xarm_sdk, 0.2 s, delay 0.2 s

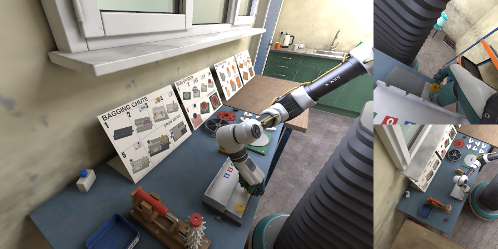R 347 -335 53, 0 0 -100, -12 99 0, 23, tips 15 29 124, 24 67 125, 7 69 126, -10 40 66, -22 40 59. Base. Camera 798 -217 586, -59 -59 -55, -73 69 4
arm.set_servo_cartesian([347.4, -335.0, 52.7, 179.8, -0.1, -172.8])
arm.set_gripper_position(208)
arm.move_thumb(14.8, 29.4, 124.1)
arm.move_index(23.8, 66.7, 125.5)
arm.move_middle(6.8, 69.0, 125.6)
arm.move_ring(-9.9, 40.3, 65.8)
arm.move_little(-21.7, 39.6, 59.3)
base.move(0.0, 0.0, 0.0)

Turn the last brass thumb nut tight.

arm.set_servo_cartesian([347.2, -336.1, 52.6, 180.3, -0.3, -203.2])
arm.set_gripper_position(33)
arm.move_thumb(19.8, 66.6, 106.3)
arm.move_index(20.7, 46.8, 118.2)
arm.move_middle(5.7, 46.6, 116.4)
arm.move_ring(-9.9, 40.3, 62.8)
arm.move_little(-20.5, 39.5, 56.1)
